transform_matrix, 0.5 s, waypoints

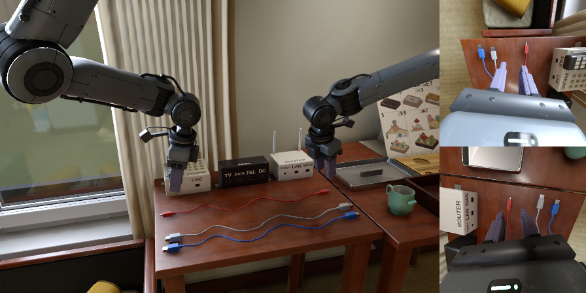R 275 -184 105, 19 -28 -94, -94 -33 -9, 35. L 243 265 141, 10 20 -98, 98 -20 6, 29. Base. Camera -493 269 545, 91 -16 -39, -19 -98 -4
right matrix: 0.282 -0.940 0.190 0.275 -0.903 -0.327 -0.279 -0.184 0.325 -0.093 -0.941 0.105; gripper: 0.035
left matrix: 0.185 0.978 0.096 0.243 0.959 -0.201 0.198 0.265 0.214 0.056 -0.975 0.141; gripper: 0.029
base: 0.000 0.000 0.000

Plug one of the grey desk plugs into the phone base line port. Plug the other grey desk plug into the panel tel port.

right matrix: 0.032 -0.999 0.015 0.218 -0.896 -0.035 -0.443 -0.177 0.444 0.000 -0.896 0.064; gripper: 0.029
left matrix: -0.036 0.999 -0.015 0.200 0.915 0.039 0.401 0.254 0.402 0.001 -0.916 0.064
